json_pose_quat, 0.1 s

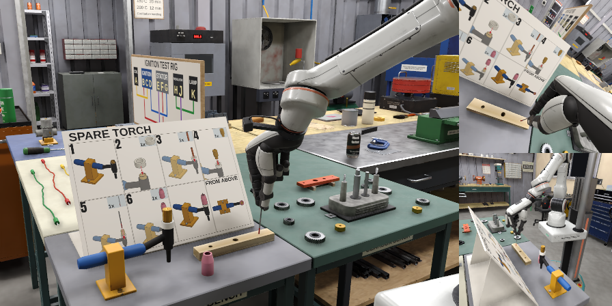R 467 282 108, 0 1 -100, 100 -1 0, 0, tips 21 54 178, 24 74 179, 9 62 105, -14 57 94, -30 55 85. Base. Camera -367 674 459, 91 -34 -25, -35 -94 1
{"arm": {"position": [0.467, 0.282, 0.108], "rotation": [0.001, -0.709, -0.705, -0.004], "gripper": 0.000, "thumb": [0.021, 0.054, 0.178], "index": [0.024, 0.074, 0.179], "middle": [0.009, 0.062, 0.105], "ring": [-0.014, 0.057, 0.094], "little": [-0.030, 0.055, 0.085]}, "base": [0.000, 0.000, 0.000]}

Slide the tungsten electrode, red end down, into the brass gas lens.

{"arm": {"position": [0.467, 0.284, 0.125], "rotation": [0.001, -0.708, -0.706, -0.004], "thumb": [0.021, 0.061, 0.174], "index": [0.024, 0.071, 0.177], "middle": [0.009, 0.061, 0.100], "ring": [-0.014, 0.057, 0.090], "little": [-0.030, 0.056, 0.081]}}
